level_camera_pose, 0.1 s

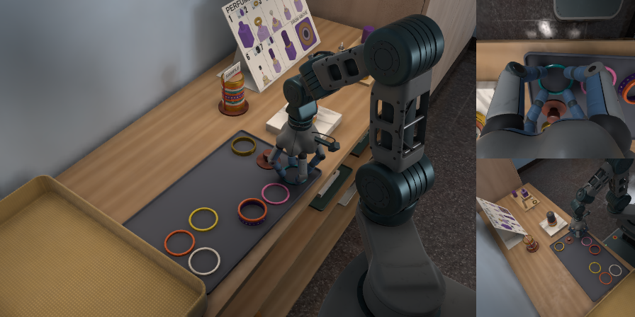R 135 814 799, 0 100 0, -99 0 -14, 49, tips 0 -34 157, 34 0 158, 0 34 158, -34 0 158. Base. Camera 843, -1 69 72, 100 2 0
R534704450500600500401500486049t500500500i500500500m500500500r500500500 B500500500

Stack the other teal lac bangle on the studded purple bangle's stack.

R534704450500600500401500486034t500512495i480500492m500480492r520500492
